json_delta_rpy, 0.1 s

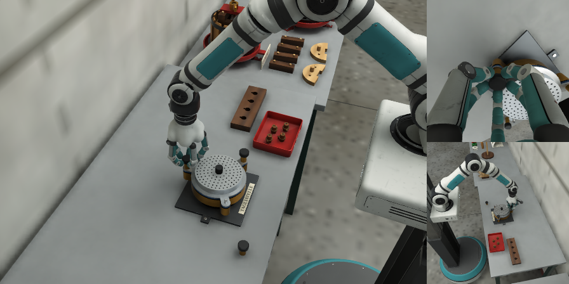R 626 97 112, 0 0 -100, -99 12 0, 29, tips 0 -23 147, 21 -7 147, 14 18 147, -13 18 147, -21 -7 147. Base. Camera 230 870 1010, 27 -67 -69, -92 -39 2

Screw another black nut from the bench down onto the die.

{"arm": {"position": {"x": 0.1, "y": -0.7, "z": -0.1}, "rotation": {"roll": -0.2, "pitch": 0.0, "yaw": -4.8}, "grip": 0.07, "thumb": {"thumb_x": 0.0, "thumb_y": 8.5, "thumb_z": -4.8}, "index": {"index_x": -11.4, "index_y": 3.4, "index_z": -5.9}, "middle": {"middle_x": -6.2, "middle_y": -9.3, "middle_z": -6.0}, "ring": {"ring_x": 7.2, "ring_y": -9.3, "ring_z": -5.9}, "little": {"little_x": 11.0, "little_y": 3.6, "little_z": -5.8}}}
